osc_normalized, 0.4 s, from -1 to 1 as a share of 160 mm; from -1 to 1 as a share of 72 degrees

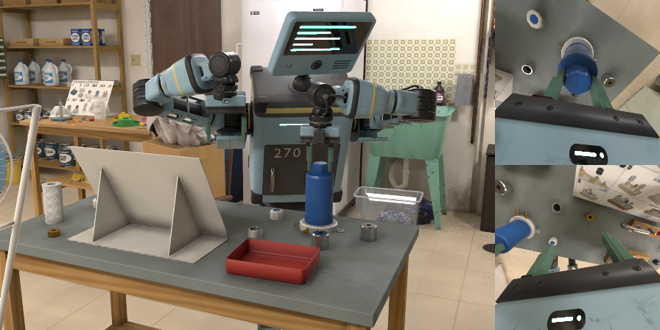R 431 -266 277, 0 0 -100, 0 -100 0, 88. L 433 4 188, -1 0 -100, 26 96 0, 47. Base. Camera 1989 -285 554, -97 5 -22, 5 100 -1

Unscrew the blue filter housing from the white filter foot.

[0.000, 0.000, 0.000, 0.000, 0.000, 0.000, -0.60, 0.002, 0.001, 0.002, 0.001, -0.005, 0.645, 0.40, 0.000, 0.000, 0.000]
